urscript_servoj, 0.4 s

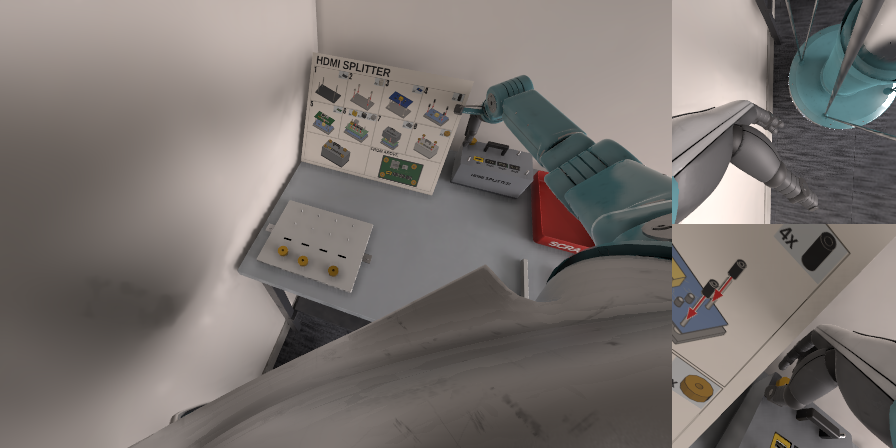R joints 36 52 -20 51 34 -51 34, 507 -650 952, 2 0 -100, 70 -71 2, 17, tips 16 24 124, 15 69 125, 6 44 74. L joints -34 12 -9 80 10 -49 7, -22 257 644, -71 0 -70, -70 3 71, 96, tips 15 12 123, 21 -106 124, 4 -106 125. Torso joints 436. Base. Head -26 57. Camera 96 -30 1479, 49 -23 -84, -43 -90 0
servoj([0.6283, 0.9033, -0.3419, 0.8850, 0.6013, -0.8824, 0.5851]) # right
rq_move(209) # right
set_thumb([0.016, 0.024, 0.124]) # right
set_index([0.015, 0.069, 0.125]) # right
set_middle([0.006, 0.044, 0.074]) # right
servoj([-0.5957, 0.2142, -0.1602, 1.3878, 0.1680, -0.8630, 0.1139]) # left
rq_move(0) # left
set_thumb([0.015, 0.012, 0.123]) # left
set_index([0.021, -0.106, 0.124]) # left
set_middle([0.004, -0.106, 0.125]) # left
set_torso([0.436])
set_base([0.000, 0.000, 0.0000])
set_head([-0.4453, 1.0011])

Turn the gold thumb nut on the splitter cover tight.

servoj([0.4792, 1.0004, -0.3304, 1.0379, 0.6616, -0.8806, 0.6731]) # right
rq_move(212) # right
set_thumb([0.016, 0.026, 0.124]) # right
servoj([-0.5995, 0.2145, -0.1598, 1.3915, 0.1669, -0.8614, 0.1147]) # left
set_base([0.000, 0.000, 0.0002])
set_head([-0.4427, 1.0012])
